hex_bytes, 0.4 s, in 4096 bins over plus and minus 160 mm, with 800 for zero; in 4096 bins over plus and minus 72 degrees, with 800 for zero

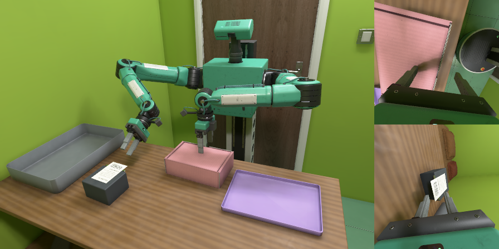R -278 504 851, -41 50 -76, -25 -87 -43, 38. L 44 538 912, -2 100 -5, 43 5 90, 96. Base. Camera 621, -3 43 90, 100 7 0

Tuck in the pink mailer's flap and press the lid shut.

7FE7FE806800800800A8970C71C6667F580180165A800800800
